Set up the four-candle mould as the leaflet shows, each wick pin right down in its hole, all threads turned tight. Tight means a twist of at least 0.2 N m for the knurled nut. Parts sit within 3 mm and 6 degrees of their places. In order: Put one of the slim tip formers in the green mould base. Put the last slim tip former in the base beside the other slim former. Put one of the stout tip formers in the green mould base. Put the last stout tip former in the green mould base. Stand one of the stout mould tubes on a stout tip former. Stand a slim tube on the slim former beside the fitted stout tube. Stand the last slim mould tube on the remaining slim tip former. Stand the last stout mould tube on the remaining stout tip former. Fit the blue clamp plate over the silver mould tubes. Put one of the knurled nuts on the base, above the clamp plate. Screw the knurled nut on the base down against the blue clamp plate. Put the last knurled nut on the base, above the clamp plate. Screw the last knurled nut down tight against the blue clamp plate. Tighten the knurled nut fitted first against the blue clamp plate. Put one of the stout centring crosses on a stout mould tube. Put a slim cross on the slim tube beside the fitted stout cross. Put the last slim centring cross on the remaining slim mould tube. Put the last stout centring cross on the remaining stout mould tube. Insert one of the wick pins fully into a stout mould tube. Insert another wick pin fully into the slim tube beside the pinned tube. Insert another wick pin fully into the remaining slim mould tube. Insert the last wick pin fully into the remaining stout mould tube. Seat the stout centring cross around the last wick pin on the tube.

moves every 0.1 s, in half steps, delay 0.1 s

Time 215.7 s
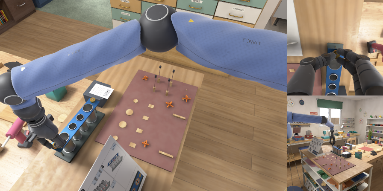C551 R414691341500600501411499546002t500490673i515513677m485516678e515572365

hold
hold
R504506501500504500500t500512494i500489494m500483493
Rt500506497i500494496m500489495
Rt500493502i500504500m500500499
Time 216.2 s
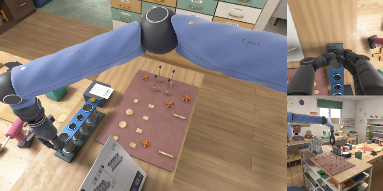C551 R414691341500600500415499552002t500490673i515513677m485516677e515572365

Rt500484504i500511501m500508501
Rt500482505i500513502m500509501
Rt500480505m500510501
Rt500491501i500504500m500504500
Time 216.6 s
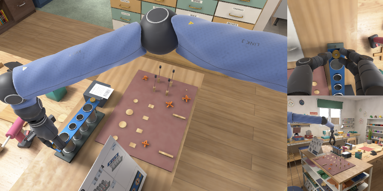C551 R415692341500600500415500553029t500473677i515524678m485524678e515573365

Rt500499500m500501500
Rt500503500m500499500
Rt500503500
hold
